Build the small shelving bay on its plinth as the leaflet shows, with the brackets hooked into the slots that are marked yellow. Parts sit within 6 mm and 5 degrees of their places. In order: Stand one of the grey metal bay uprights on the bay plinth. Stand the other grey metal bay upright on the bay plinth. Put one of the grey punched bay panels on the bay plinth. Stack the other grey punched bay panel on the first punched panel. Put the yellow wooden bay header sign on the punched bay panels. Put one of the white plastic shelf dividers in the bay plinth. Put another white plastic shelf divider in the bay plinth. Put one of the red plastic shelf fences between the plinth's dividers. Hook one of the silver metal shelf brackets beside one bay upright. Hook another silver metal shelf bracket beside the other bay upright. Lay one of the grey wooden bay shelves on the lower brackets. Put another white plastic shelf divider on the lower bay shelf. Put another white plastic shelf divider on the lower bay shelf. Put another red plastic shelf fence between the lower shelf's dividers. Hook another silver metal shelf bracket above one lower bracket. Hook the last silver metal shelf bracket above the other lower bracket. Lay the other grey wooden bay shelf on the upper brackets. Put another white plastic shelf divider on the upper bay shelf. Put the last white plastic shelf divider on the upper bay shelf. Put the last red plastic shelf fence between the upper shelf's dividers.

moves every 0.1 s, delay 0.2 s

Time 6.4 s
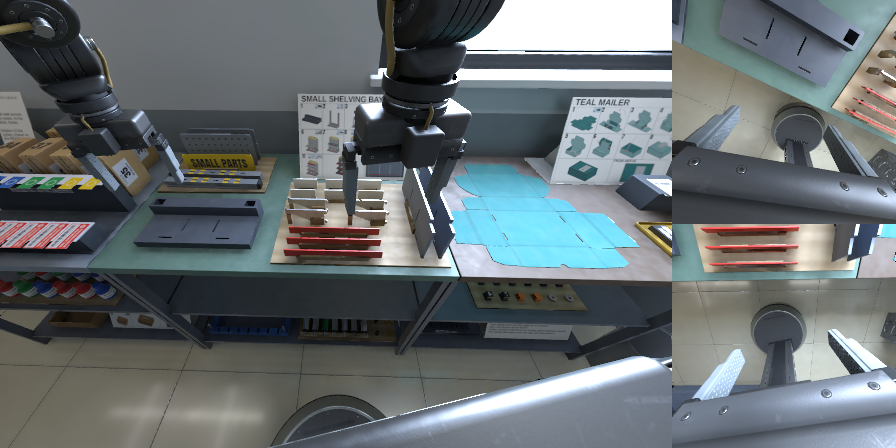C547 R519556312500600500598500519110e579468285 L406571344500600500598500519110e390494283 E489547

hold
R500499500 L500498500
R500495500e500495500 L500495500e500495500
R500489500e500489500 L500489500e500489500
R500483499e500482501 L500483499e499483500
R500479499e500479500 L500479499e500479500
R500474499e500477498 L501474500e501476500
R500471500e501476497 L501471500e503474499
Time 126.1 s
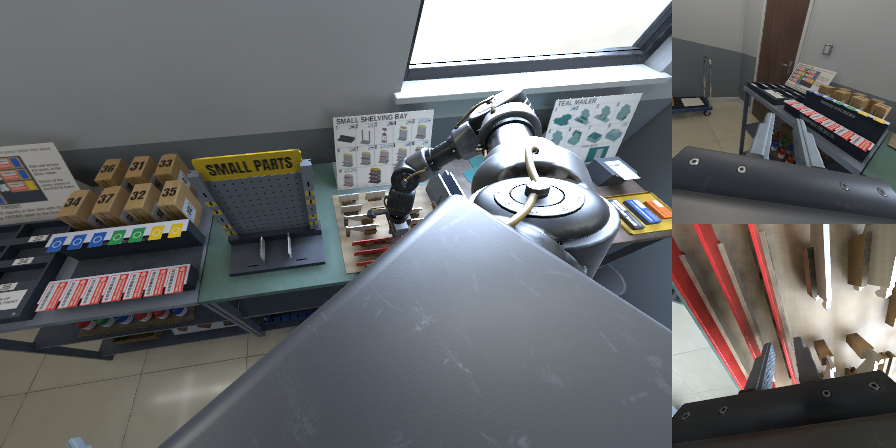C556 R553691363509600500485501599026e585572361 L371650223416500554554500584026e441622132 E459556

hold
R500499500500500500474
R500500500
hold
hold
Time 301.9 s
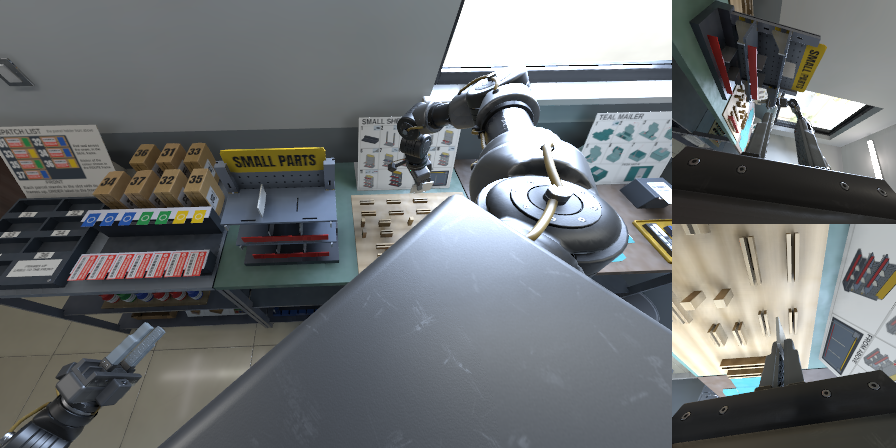C556 R577665403533594504475505597003e582560365 L406629274554500584500400500030e391617155 E459556

R460472465496484501500
R460472465497484501500
R460472465497484502500
R459472466497484502500e488483506 Le500500501
R458472466498484502500e479477509 Le500500500
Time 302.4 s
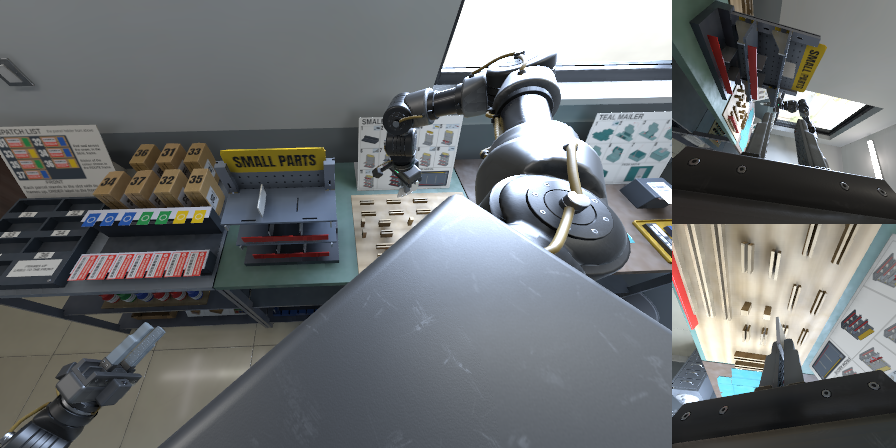C556 R557651387529595508450508586003e584553364 L406629274554500584500400500030e391617155 E459556

R457472467498483501500e471472511
R457473467499483501500e466470511
R456472468499483502500e460471509
R456472469500482502500e455468507
R455472471500482501500e451469506
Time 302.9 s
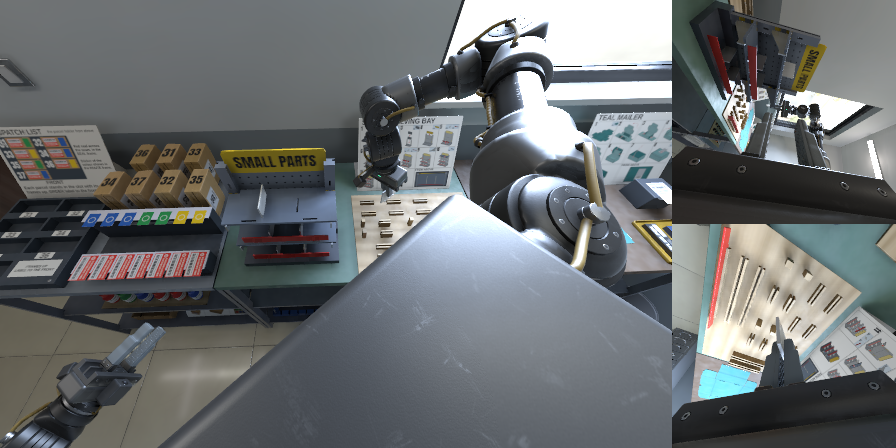C556 R536637371523596515427507568003e571540369 L406630274554500584500400500030e391617155 E459556

R453473473501482501500e445466503
R451474474501482502500e440465497
R451475476502483502500e443468494
R448475479502483501500e444472491
R447478481502482501500e443471485
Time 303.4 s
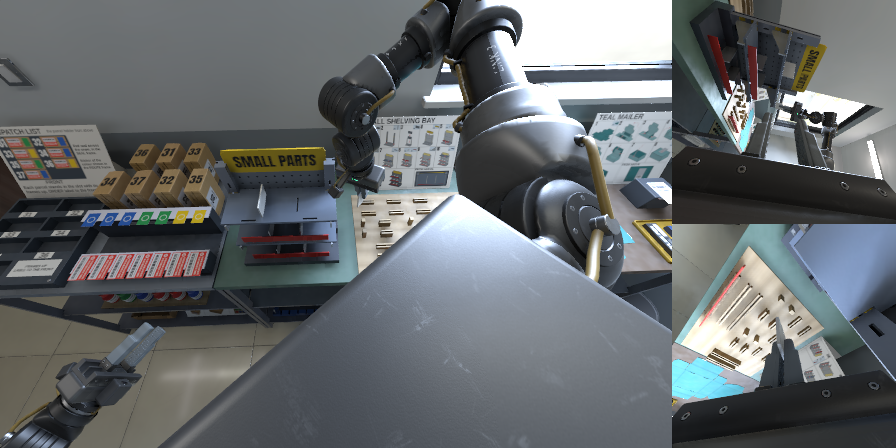C556 R513624358514596523410503543003e545524369 L406630274554500584500400500030e391617155 E459556

R445480486503482501500e444469480
R443483489504482501500e448476480
R441490495504482501500e454489483
R442499499504482501500e458500486
R453513504504484501500
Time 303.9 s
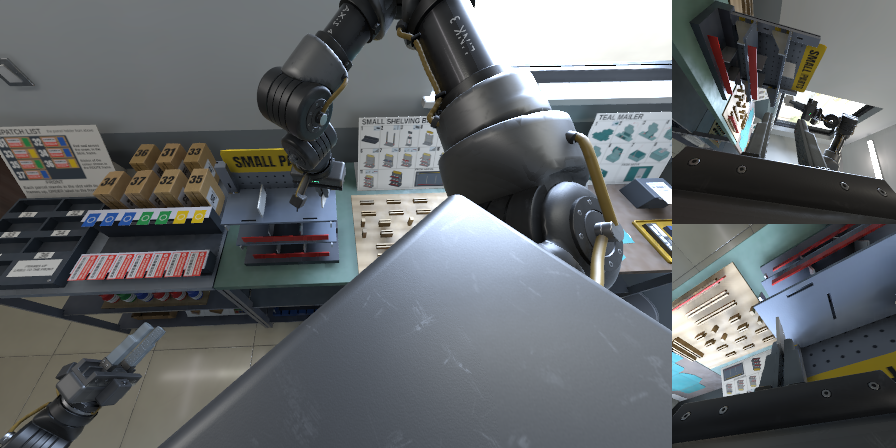C556 R486615352505595532401501514003e518512361 L406630274554500584500400500030e391617155 E459556

R468523505503487501500
R485519505502492501500
hold
R501501501501500500500
hold
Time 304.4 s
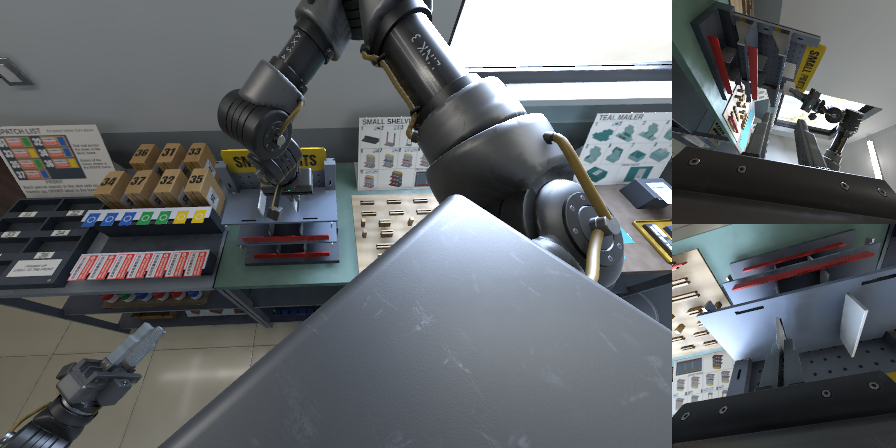C556 R471621353498593536400500495003e507518359 L407630274554500584500400500030e392617155 E459556

hold
hold
hold
hold
hold
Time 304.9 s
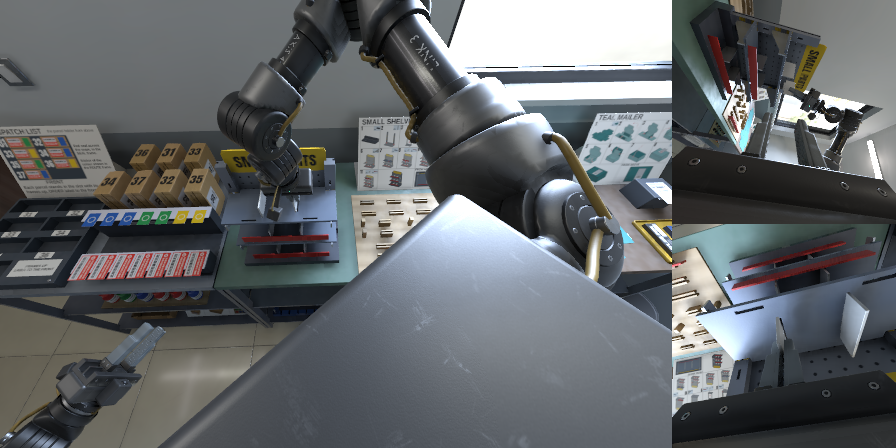C556 R472621353499593536400500496003e507518359 L406630274554500584500400500030e392617155 E459556

R501500500
hold
hold
R500506501
R501511503
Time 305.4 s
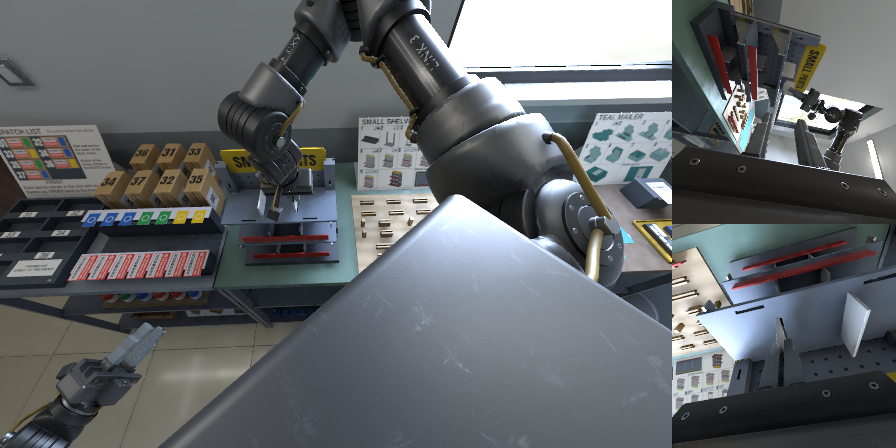C556 R472621353499593536400500496003e507518359 L406630274554500584500400500030e391617155 E459556

R501512502
R500510502
R500508500
R500507500
R500508500
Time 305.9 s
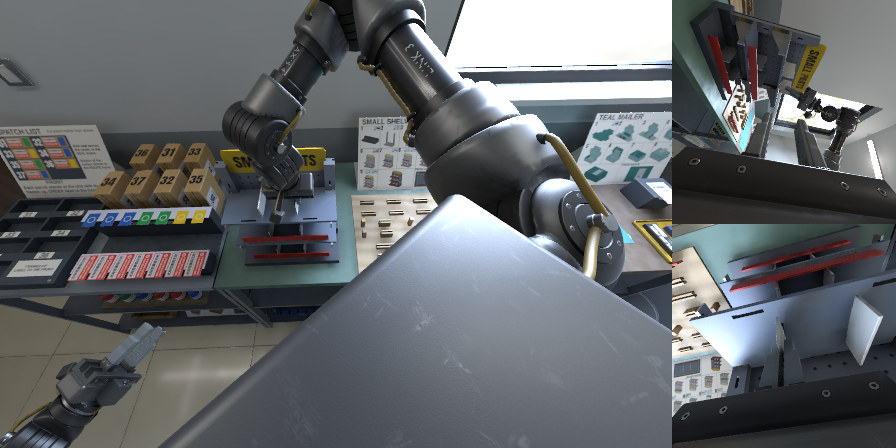C556 R472625354499593537400500496003e506522360 L406630274554500584500400500030e391617155 E459556

R500508501
hold
hold
R500502500
R500496499
R500491498
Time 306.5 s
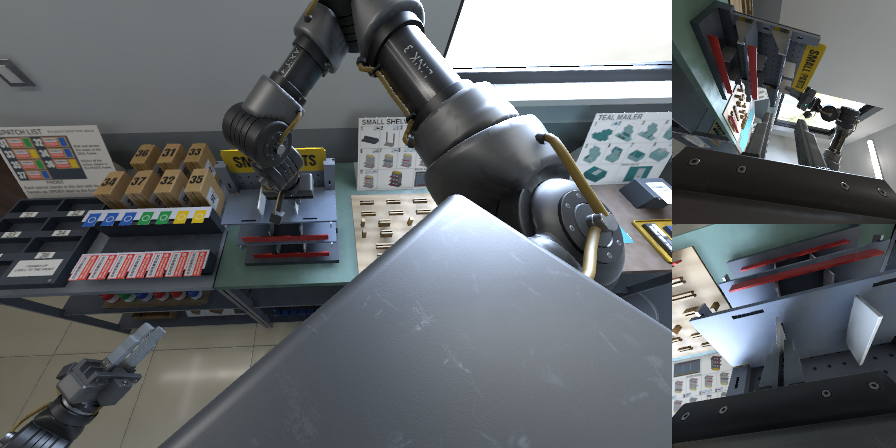C556 R471625355499593537400500496003e506522361 L406630274554500584500400500030e391617156 E459556

R501487498
R501489497
R501495498
hold
hold
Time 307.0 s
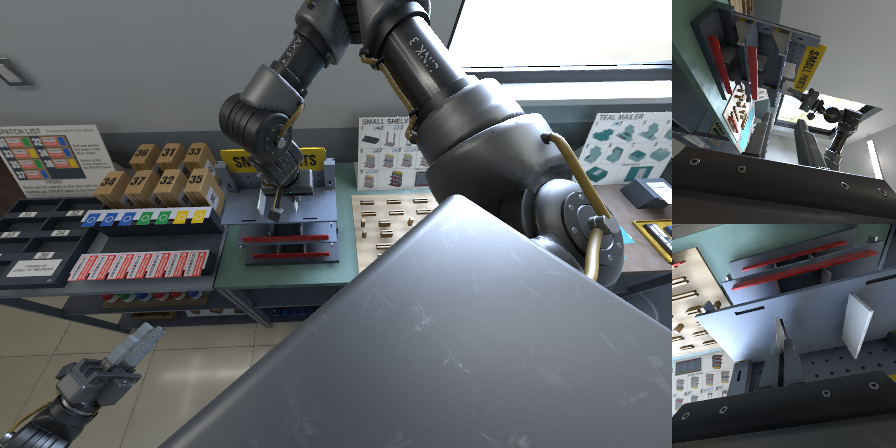C556 R472621353499593536400500496003e507519360 L406629274554500584500400500030e391617155 E459556

hold
hold
hold
R499500499
R499500500
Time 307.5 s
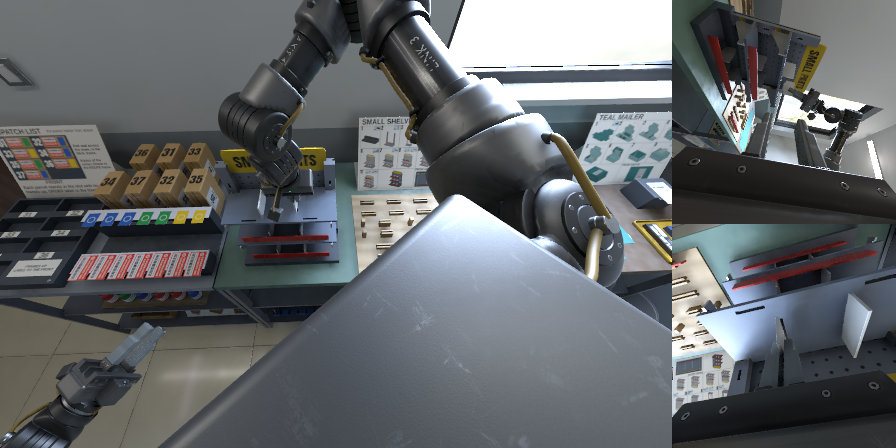C556 R472621353499593536400500496003e507519359 L406630274554500584500400500030e391617155 E459556

hold
hold
hold
R500505501
R500511503499500500500
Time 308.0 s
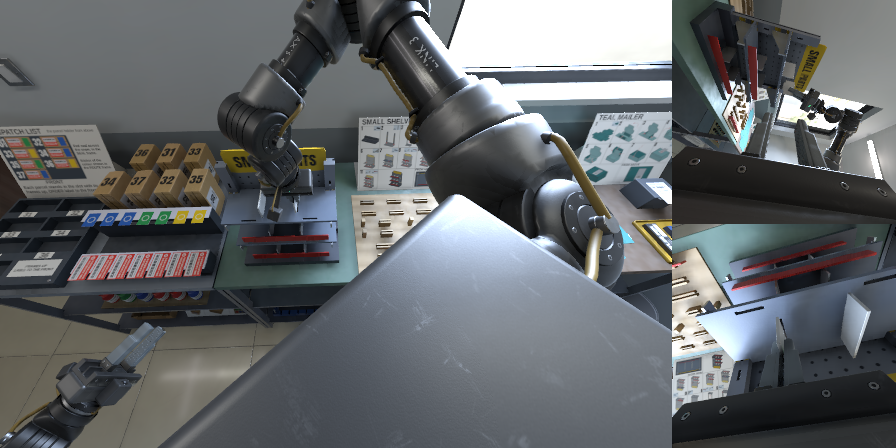C556 R472622353499593536400500496003e507519359 L406630274554500584500400500030e391617155 E459556

R500513503
R500511503e498507501
R500508501
R500507500
R500505500
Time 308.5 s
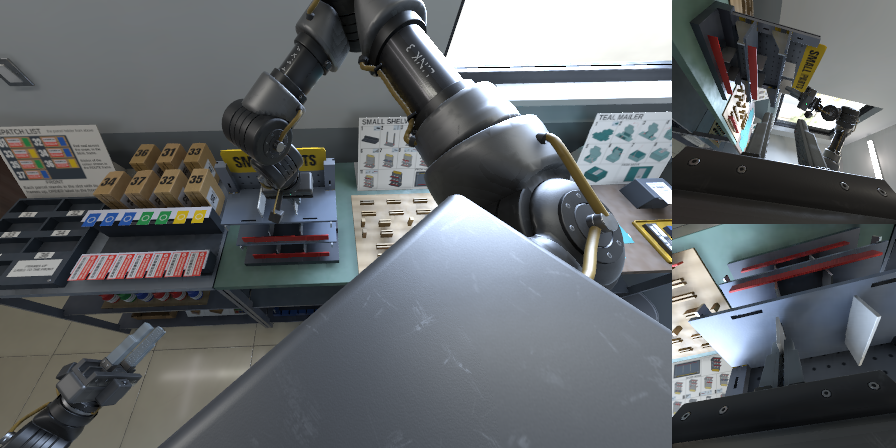C556 R471626354499593536400500496003e506522360 L406630274554500584500400500030e391617155 E459556

hold
hold
hold
R500502501500500500510
R500502501500500500507
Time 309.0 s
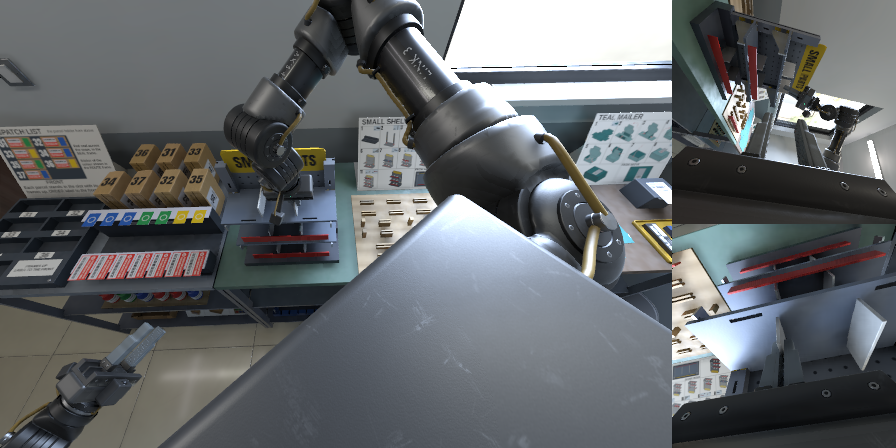C556 R471627354499593536400500496003e506523361 L406630274554500584500400500030e391617155 E459556

hold
hold
hold
hold
hold
